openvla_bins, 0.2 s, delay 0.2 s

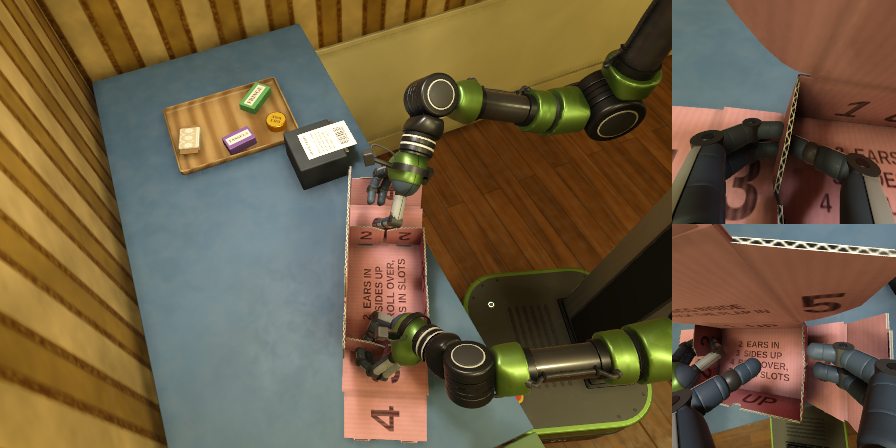R 76 -16 928, -40 67 63, -7 -70 71, 47, tips 0 -31 130, 12 30 131, -12 36 132. L 46 232 914, -70 31 64, 4 -88 47, 0, tips 0 6 127, 12 -8 130, -12 -10 130. Base. Camera 921, -3 -52 -86

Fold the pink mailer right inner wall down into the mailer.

129 99 149 125 130 128 90 128 128 128 128 128 128 128 128 128 128 128 128 128 128 128 0 128 128 128 128 128 128 128 128 128 128 128 128
